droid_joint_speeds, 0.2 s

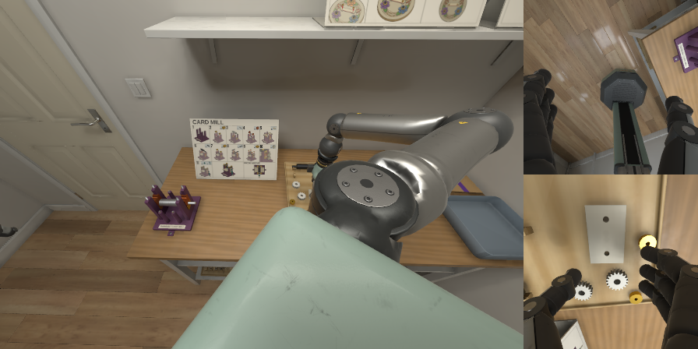R joints 85 118 -108 113 -69 -6 -40, 190 -598 78, -1 1 -100, -55 84 1, 68, tips 0 -44 145, 23 42 147, 0 42 147, -23 42 147. L joints 132 21 -130 82 -74 41 -126, 594 191 373, 0 0 -100, 0 -100 0, 126, tips 0 76 145, 23 -74 147, 0 -74 147, -23 -74 147. Torso joints 817. Base. Head -54 48. Camera 100 -66 702, 39 -54 -75, -81 -59 0

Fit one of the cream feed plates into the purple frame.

[-0.07, 0.22, 0.01, -0.05, 0.07, 0.01, -0.05, 0.46, 0.000, 0.000, 0.000, 0.000, 0.000, 0.000, 0.000, 0.000, 0.000, 0.000, 0.000, 0.000, -0.01, -0.01, -0.01, -0.01, 0.00, 0.00, -0.01, 0.00, 0.000, 0.000, 0.000, 0.000, 0.000, 0.000, 0.000, 0.000, 0.000, 0.000, 0.000, 0.000, 0.000, 0.000, 0.000, 0.00, 0.00, 0.00]
